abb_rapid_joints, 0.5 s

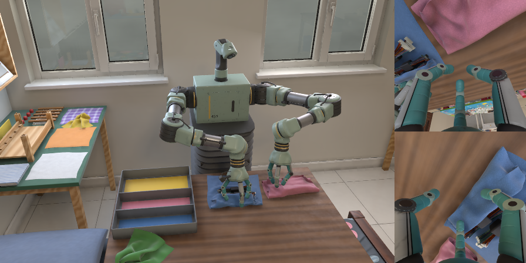R joints 93 13 -103 97 -132 90 59, 532 1 46, 27 1 -96, -96 -4 -27, 88, tips 0 -52 147, 45 26 146, -45 26 147. L joints 100 43 -104 115 -123 86 141, 503 180 95, 23 -7 -97, -3 100 -8, 29, tips 0 22 146, 19 -11 147, -20 -12 146. Torso joints 242. Base. Camera 1643 -266 973, -88 8 -47, 10 100 -2
T_ROB_R: MoveAbsJ [92.6,12.6,-103.2,96.6,-131.9,89.7,58.9], vmax, fine, tool0;
T_ROB_R: g_MoveTo 87.9;
T_ROB_R: Set_thumb [0.0,-52.3,146.7];
T_ROB_R: Set_index [45.2,25.8,146.4];
T_ROB_R: Set_middle [-44.5,25.7,146.8];
T_ROB_L: MoveAbsJ [100.2,43.0,-104.0,114.7,-122.9,85.9,140.6], vmax, fine, tool0;
T_ROB_L: g_MoveTo 29.1;
T_ROB_L: Set_thumb [0.0,22.3,146.2];
T_ROB_L: Set_index [19.4,-11.3,146.5];
T_ROB_L: Set_middle [-19.7,-11.8,146.4];
Set_torso [241.9];
Set_base [0.0,0.0,0.0];

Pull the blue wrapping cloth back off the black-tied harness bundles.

T_ROB_R: MoveAbsJ [92.7,13.3,-103.4,101.1,-133.3,90.9,62.3], vmax, fine, tool0;
T_ROB_R: g_MoveTo 88.4;
T_ROB_R: Set_thumb [0.0,-52.7,146.7];
T_ROB_R: Set_index [45.4,26.0,146.4];
T_ROB_R: Set_middle [-44.6,25.8,146.7];
T_ROB_L: g_MoveTo 29.7;
T_ROB_L: Set_thumb [0.0,22.8,146.7];
T_ROB_L: Set_index [19.3,-11.2,146.5];
T_ROB_L: Set_middle [-19.9,-12.3,147.2];
Set_base [-0.1,0.1,0.0];
